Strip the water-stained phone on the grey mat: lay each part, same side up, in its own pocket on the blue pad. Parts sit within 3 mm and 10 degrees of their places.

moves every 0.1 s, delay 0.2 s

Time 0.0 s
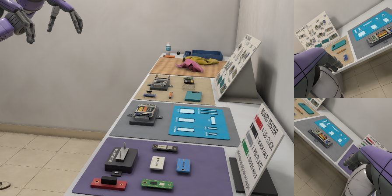C514 R403526508500600500600500504096t515488623i521606624m504606625r487607622e332499450 L417527615500600500400500495096t515512623i521394624m504394625r487393622e355525661

hold
B503500499
B511498498
B521496497
B532494495
B542493493
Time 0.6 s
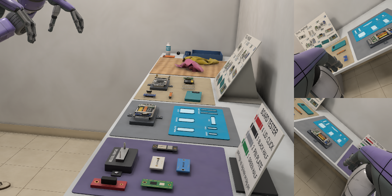C514 R406526507501600500600499504096t515488623i521606624m504606625r487607622e335499449 L421527614500600500400500496096t515512623i521394624m504394625r487393622e360525660

B551492491
B558490490
B563489489
B566488488
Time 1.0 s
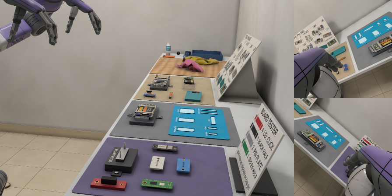C514 R426526502500600500600500501096t515488623i521606624m504606625r487607622e354499446 L444527608500600500400500498096t515512623i521394624m504394625r487393622e383525655

B566488488
B568488488
B565489489
B561490489
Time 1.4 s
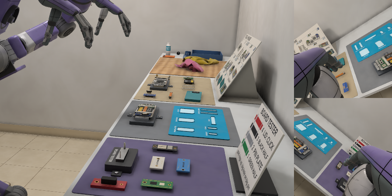C514 R453526493500600500600500498096t515488623i521606624m504606625r487607622e378499440 L475527598500600500400500502096t515512623i521394624m504394625r487393622e416524648

B555491490
B548492492
B539493494
B530495495
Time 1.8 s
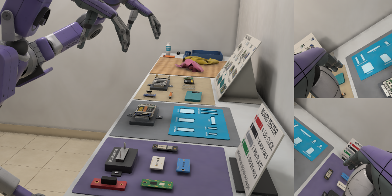C514 R476526485500600500600500495096t515488623i521606624m504606625r487607622e400499434 L501528590500600500400500505096t515512623i521394624m504394625r487393622e443524641

B520497496
B509498498
hold
hold
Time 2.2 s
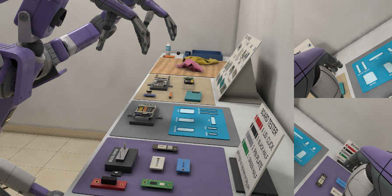C514 R485526481500600500600500494096t515488623i521606624m504606625r487607622e408499432 L511528586500600500400500506096t515512623i521394624m504394625r487393622e453524638

hold
hold
hold
hold
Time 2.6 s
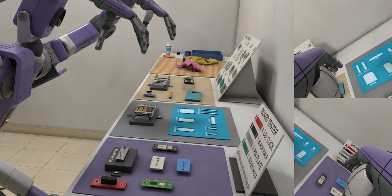C514 R484526482500600500600500494096t515488623i521606624m504606625r487607622e407499432 L510528586500600500400500506096t515512623i521394624m504394625r487393622e453525638

hold
Li499500500m500504500
Li498500500m500524497r500516501
Li496500500m501551480r500543492
Li495500500m502556456r502563465
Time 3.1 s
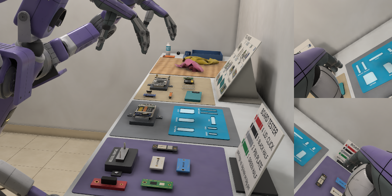C514 R484526481500600500600500494096t515488623i521606624m504606625r487607622e407499432 L510528586500600500400500506096t515512623i520394624m504401625r488396622e453525638

Lm502536456r503550448
Lm501514472r503524456
Lm501503491
Lm500501495r500501493
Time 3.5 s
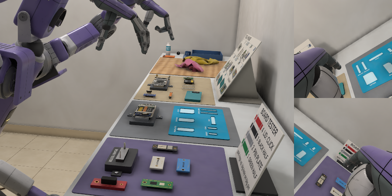C514 R484526481500600500600500494096t515488623i521606624m504606625r487607622e408499432 L510528586500600500400500506072t515512623i515396624m506455580r490460575e453525638

Lt500499500i500502500r500500496
L499505498t500493501i500507501
L498511494t500488502i500512501r500499498
L497518490500501500500t500485501m500500499
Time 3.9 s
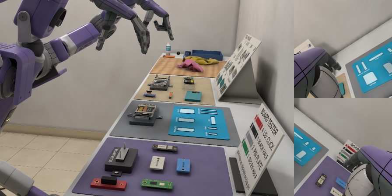C514 R484526481500600500600500494096t515488623i521606624m504606625r487607622e407499432 L510528586500600500400500506066t515510623i515401626m506456575r490460567e453525639

L496524487t500487500
L494532484500502500500t500490500i500506499
L493537482500502499500t500493500i500507500r500500499
L493540480500502499500t500499500i500499500r499500500
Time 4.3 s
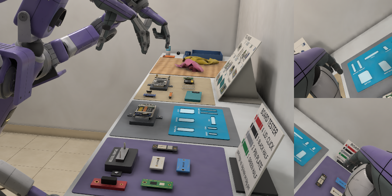C514 R484526481500600500600500494096t515488623i521606624m504606625r487607622e407499432 L508538581500600500400500508046t515494624i515410626m506456574r490460566e454529640

L492542479t500499500i500501500e502513503
L492542479499502500500t500488499i500513499m500500499r500500499e503511500
L493541481499502500500t499500500i500499500m500501500r501500500
L494538483500502500500t500501500i500500499
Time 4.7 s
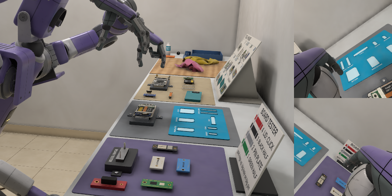C514 R484526481500600500600500494096t515488623i521606624m504606625r487607622e408499432 L505556572501600500401501510039t515490625i515416626m506456574r489460566e455535641

L495532487i500495500m500500501r500500501
L497525490500501500500
L498518494
L499512497
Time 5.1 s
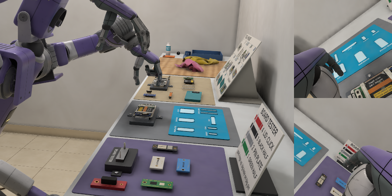C514 R484526481500600500600500494096t515488623i521606624m504606625r487607622e408499432 L503570566501600500401501512039t515490625i515416625m506457574r490460566e457540640

L499508499
L500504499
L500501500
L500500500
